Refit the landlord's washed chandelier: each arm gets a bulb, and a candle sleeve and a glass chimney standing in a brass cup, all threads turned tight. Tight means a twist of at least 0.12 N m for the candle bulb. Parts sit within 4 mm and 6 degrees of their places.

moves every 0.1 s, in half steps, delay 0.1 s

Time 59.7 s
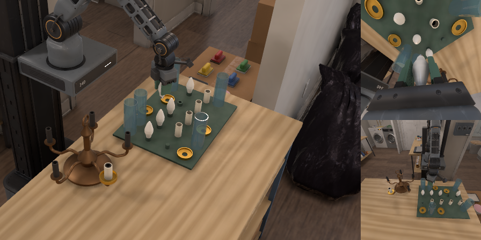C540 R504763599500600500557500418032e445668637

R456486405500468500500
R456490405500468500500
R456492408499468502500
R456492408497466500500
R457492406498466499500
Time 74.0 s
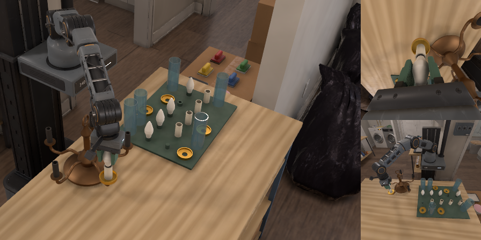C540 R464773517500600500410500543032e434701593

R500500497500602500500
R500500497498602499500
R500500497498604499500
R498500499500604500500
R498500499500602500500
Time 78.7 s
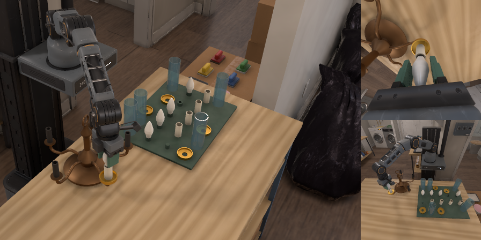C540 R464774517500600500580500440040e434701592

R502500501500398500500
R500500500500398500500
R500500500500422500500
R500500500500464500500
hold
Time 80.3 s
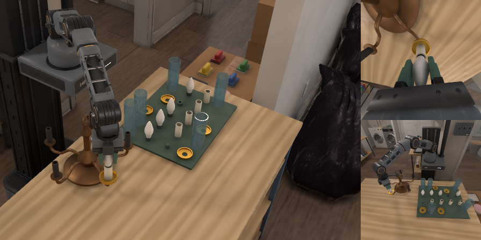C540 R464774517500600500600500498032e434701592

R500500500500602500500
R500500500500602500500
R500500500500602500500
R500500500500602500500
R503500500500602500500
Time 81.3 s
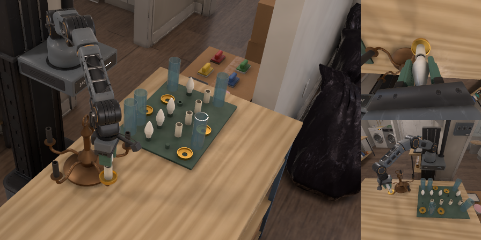C540 R464774517499600500458500409032e434701593

R501500498500602500500
R501500498498602499500
R501500498498602499500
R501500498501602498500
R501500498501602498500
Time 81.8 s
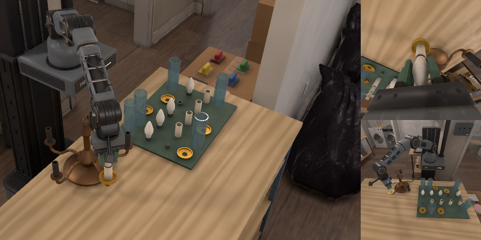C540 R464774517499600500403499475032e434701593

R500500497498604499500
R500500497498604499500
R500500497498602499500
R500500497498602499500
R500500497498602499500
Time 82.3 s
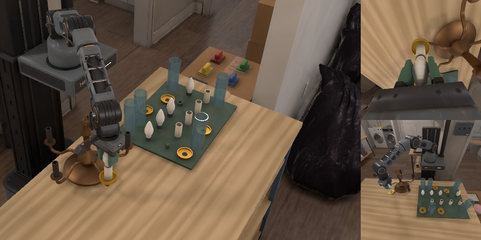C540 R464774517500600500433499574032e434701592

R500500497498598499500
R500500497498574499500
R498500499498548499500
R498500499498536499500
R498500499500534500500
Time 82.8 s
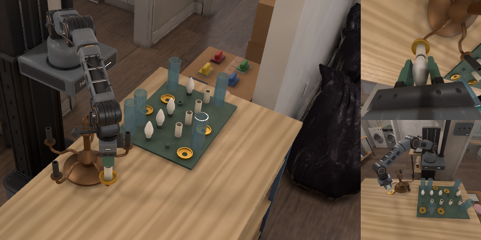C540 R464774517500600500497500600032e434701592

R498500499500534500500
R498500499500538500500
R498500499500562500500
R498500499500588500500
R500500500500600500500
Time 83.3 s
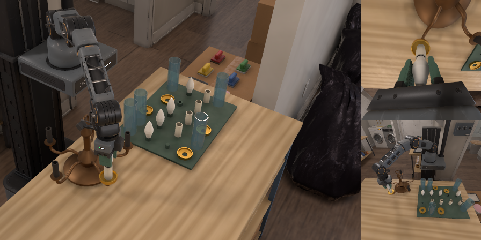C540 R464774517500600500544500590032e434701592

R500500500500596500500
R500500500500558500500
R500500500500520500500
hold
hold
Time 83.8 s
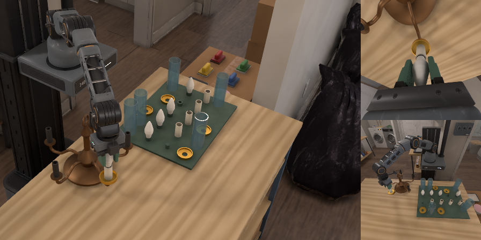C540 R464774517500600500585500552032e434701592

R500500500500498500510
R500500500500498500508
R500500500500500500500
hold
R500500500500494500500
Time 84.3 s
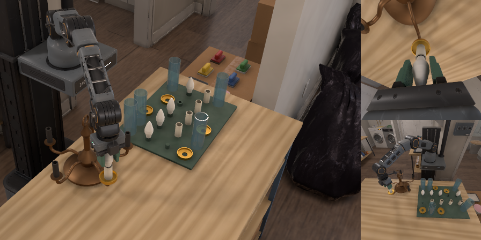C540 R464774517500600500585500553042e434701592

R500500500500460500500
R500500500500424500500
R500500500500410500500
R500500500500408500500
R500500500500408500500
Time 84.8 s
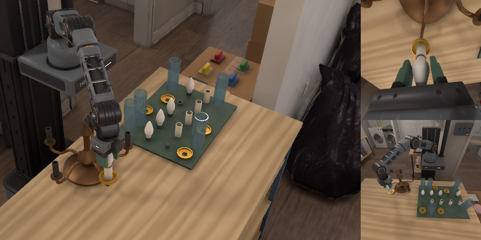C540 R464774517500600500551500586040e434701592

R500500500500408500500
R500498500500408500500
R500498500500408500500
R500500500500408500500
R500500500500408500500
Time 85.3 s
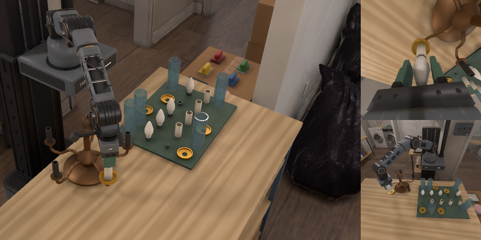C540 R464774517500600500457500590040e434701592

R500500500500408500500
R500500500500416500500
R500500500500448500500
hold
hold
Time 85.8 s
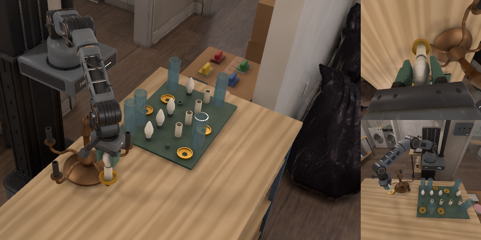C540 R464774517500600500410500543040e434701592

hold
R499500502500500500488
hold
hold
hold
hold
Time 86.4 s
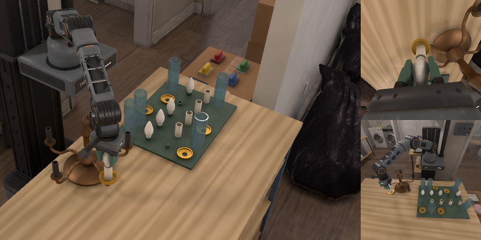C540 R464774517500600500410500543032e434701592

hold
R500500500500522500500
R500500500500560500500
R500500500500584500500
R500500500500590500500
R500500500500578500500
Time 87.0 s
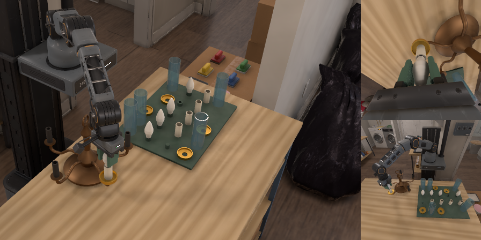C540 R464774517500600500440500580032e434701592

R501500498500552500500
R501500498500536500500
R501500498500532500500
R500500500500492500500
hold
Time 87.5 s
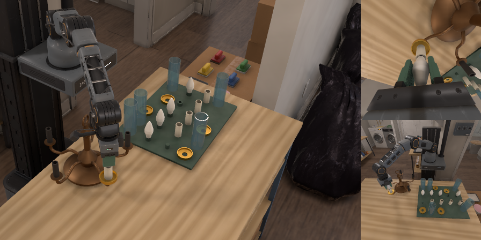C540 R464774517500600500478500598032e434701592

hold
hold
hold
R500500500500540500500
R500500500500574500500
R500500500500554500500
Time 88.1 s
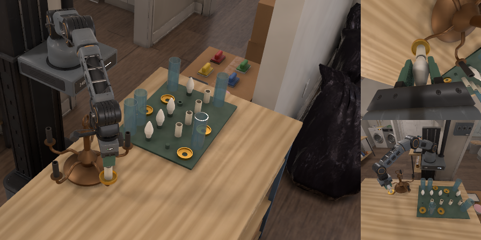C540 R464774517500600500481500598032e434701592

hold
hold
hold
R501500498500502500520
hold
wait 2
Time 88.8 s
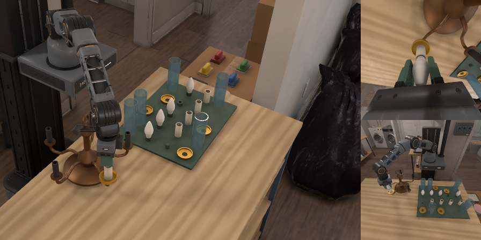C540 R464774517500600500504500600032e434701592

R500500500500502500500
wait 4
R500500500
hold
hold
R500482500500500500517
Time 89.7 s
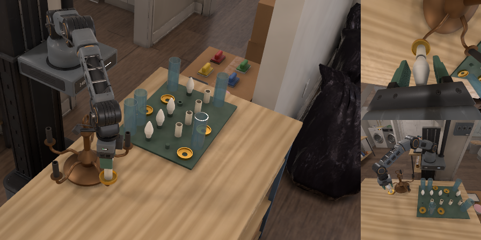C540 R464774517500600500505500600052e434701592

R503460503
R511438509500494500500
R520428517499488502500
R536428529499478502500
R551440542500470503500
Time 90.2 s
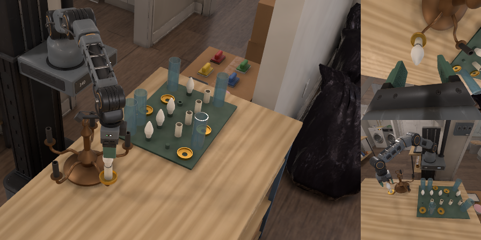C540 R468758520499600500495500600069e435694597

R558458549502466504500
R560474550500464503500
R560486550500464503500
R559494551500464503500
R560500550499466502500
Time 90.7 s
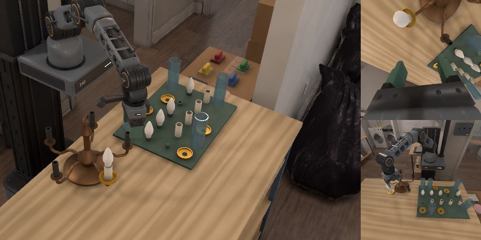C540 R485751534496600499462500592069e442688605

R558500549497466503500
R558502549497464503500
R560504550499464502500
R560504550499464502500
R558502549499464502500
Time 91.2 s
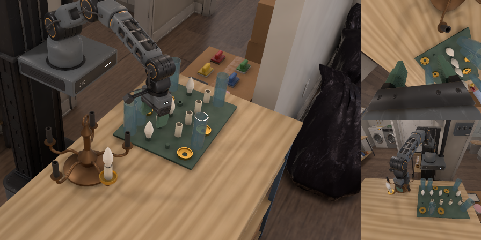C540 R502752548495600495433500574069e449686612

R558504549499464502500
R560506547499466502500
R561506548497466503500
R560508550497464503500
R560510550497464500500
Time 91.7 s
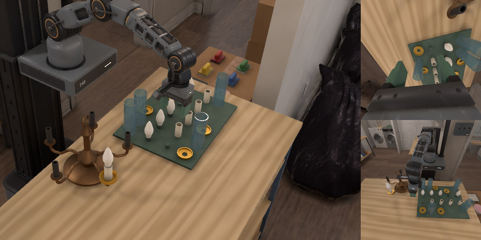C540 R519753561495599491412499547069e457688619

R560514550497464500500
R560518550497464500500
R563522550497464500500
R563532550497466500500
R557542547497468500500
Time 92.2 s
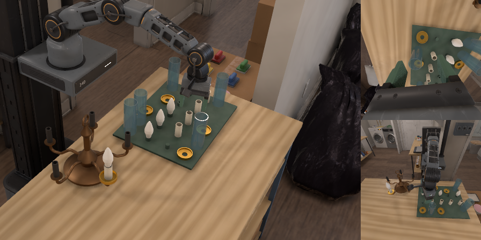C540 R534758574498599488401500517069e464693623

R545550537498474499500
R530554524498484499500
R515548510500492500500
R503536503
R500520500
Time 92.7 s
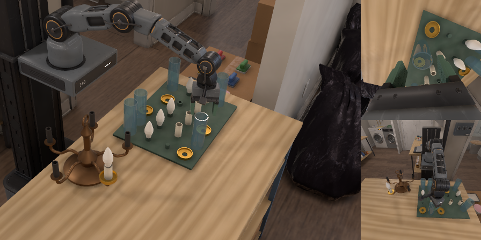C540 R544772581500599486400499499069e471702626

hold
hold
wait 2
R499502502
R497506503
R497508503
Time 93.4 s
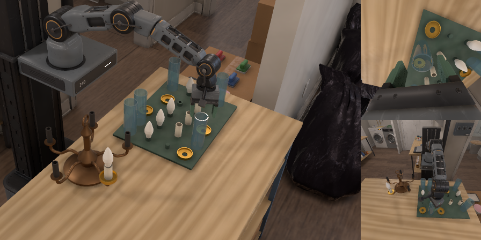C540 R543773581500599486400500500069e471703626

R496510505
R497510503
R499510502
R500512500
R500512500
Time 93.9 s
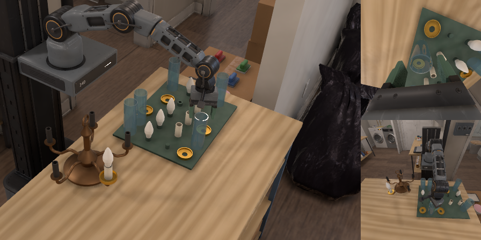C540 R543776582500599486400500500069e471702626

R500510500
R500510500
R500512500
R500512500
R498510499
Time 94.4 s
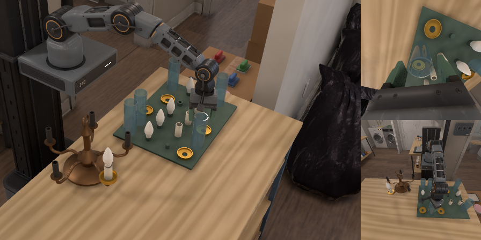C540 R543780582500599486400500500069e472704626

R498510499
R500512500
R500512500
R500510500
R500510500
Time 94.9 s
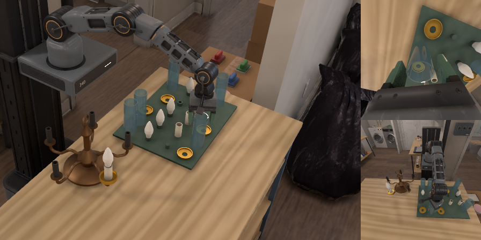C540 R543783582500599486400500500069e472705626

R500512500
R500512500
R500510500
R500506500
hold
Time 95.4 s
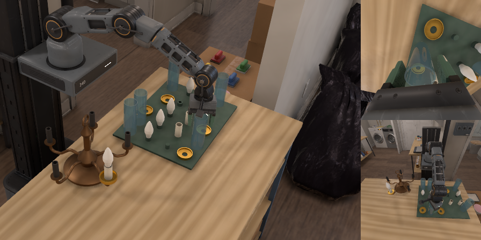C540 R543786582500599486400500500069e473707626

hold
R500500500500500500477
hold
hold
hold
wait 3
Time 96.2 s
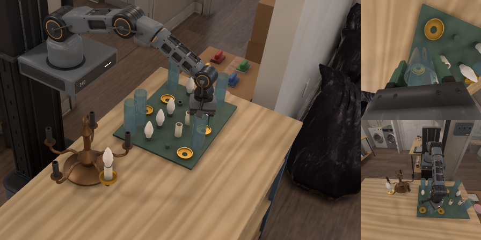C540 R543786582500599486400500500052e473707626

hold
R500498500
R498484499
R494464495
R481448486498496499500
R467438474500494500500
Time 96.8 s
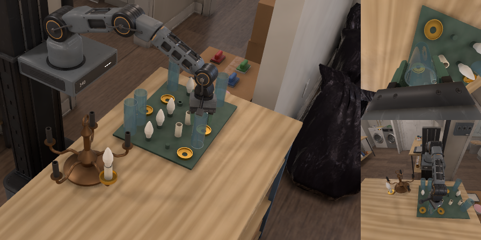C540 R542781581500599486400500499052e470702626

R453434459500494500500
R444434451500492500500
R437436447500490500500
R434438445500490500500
R435442443500492500500
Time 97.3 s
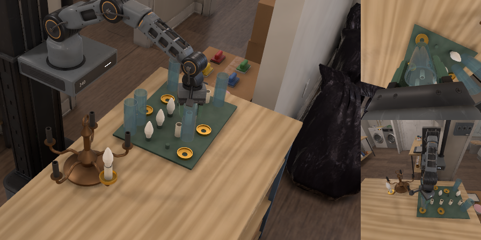C540 R527763569502599486400501491052e459687622

R434444442502492501500
R432446441499490502500
R431448442499490502500
R431450442500492500500
R432450441500492500500
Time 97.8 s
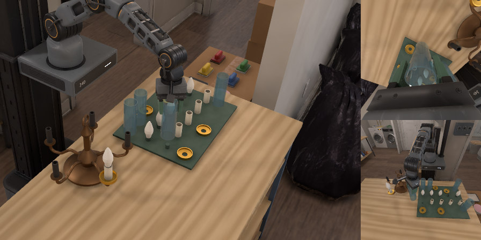C540 R510749554502599486402500483052e449681619

R431450442500492500500
R431452442500492500500
R431452439499490502500
R428454439499490502500
R428456439500492500500
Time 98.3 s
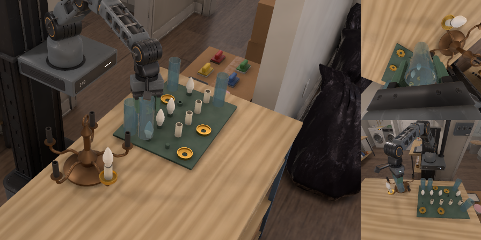C540 R490736538504599487403500474052e440678613

R428458439500492500500
R428466437500490500500
R429476438499490502500
R440494450499492502500
R458516466500494500500
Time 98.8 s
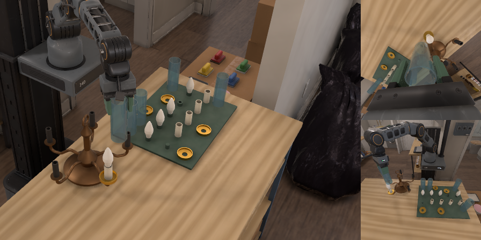C540 R470726521505599487406500465052e432682604

R479548482
R494578492
R500592500
R502592501
R502582501
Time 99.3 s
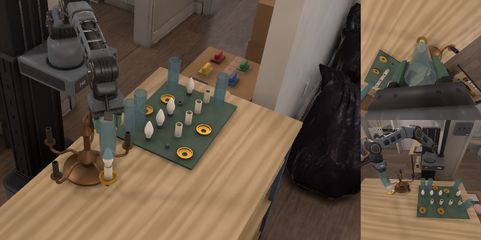C540 R464744516505599488407500463052e431686600

R500570500
R499552502
R499536502
R500518500
hold
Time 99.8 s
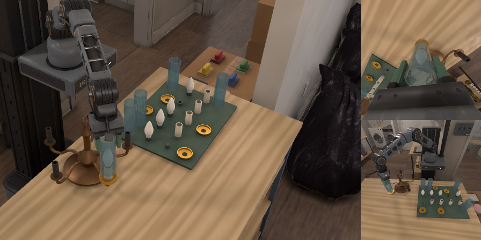C540 R464759516505599487407500463052e431688599

hold
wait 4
R500500500
R500506500
R499510502
R499510502
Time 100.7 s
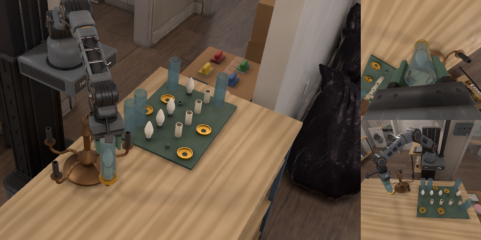C540 R464761516505599487407500463052e431689598

R500510500
R500510500
R500510500
R500508500
R500510500
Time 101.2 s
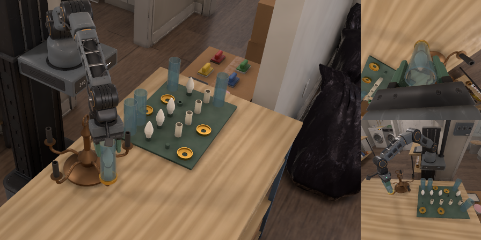C540 R464764516505599487407500463052e432690598

R500510500
R500510500
R500506500
R500498500
hold
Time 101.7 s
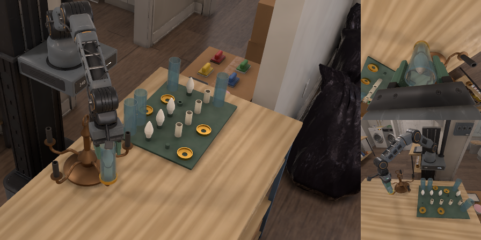C540 R464766516505599487407500463052e432691597

hold
hold
hold
hold
R500500500500500500518
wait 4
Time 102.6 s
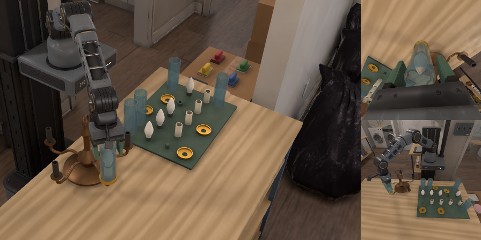C540 R464766516505599487407500463070e432691597

hold
R500482503500498500507
R500460503
R500436500
R502424501
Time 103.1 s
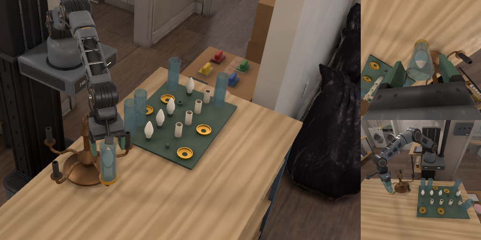C540 R464760516506599487407500462077e431689598

R512430511500498500500
R528448522502494501500
R549478538503488503500
R566506552503484503500
R575526560504484501500
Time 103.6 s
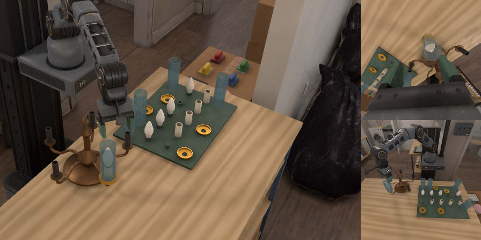C540 R474747524505599489411500455077e435683605

R576538562504482501500
R575546560503480503500
R576550559503482503500
R573554559506482502500
R572556558504482501500
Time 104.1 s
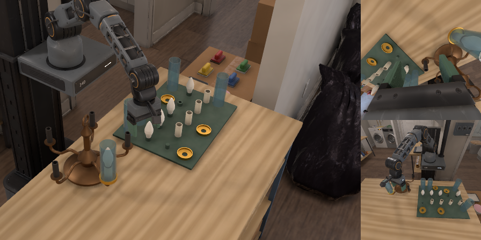C540 R494759539504600493419500441077e443685608

R572556558503482503500
R570558556503482503500
R569560555503484503500
R567564554503484503500
R564566551503484503500
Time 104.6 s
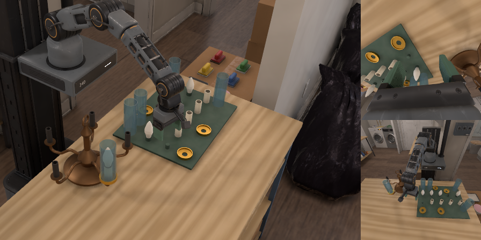C540 R515777556502600498431499427077e457696612

R561570548503486503500
R555576546502486501500
R548578539502488501500
R534574528503492500500
R521566516501496498500
